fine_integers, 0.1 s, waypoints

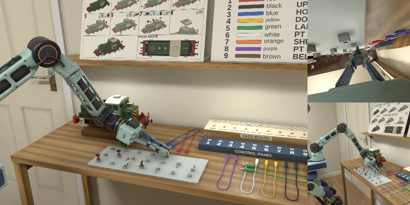R 464 -518 837, 1 -92 -40, 100 1 0, 11. Base. Camera -535 -928 1376, 87 38 -31, 39 -92 -5
46446,-51835,83696,15011,15119,-9792,1141,0,0,0

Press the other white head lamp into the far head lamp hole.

46454,-51820,83729,14987,15213,-9797,0,35,57,-1
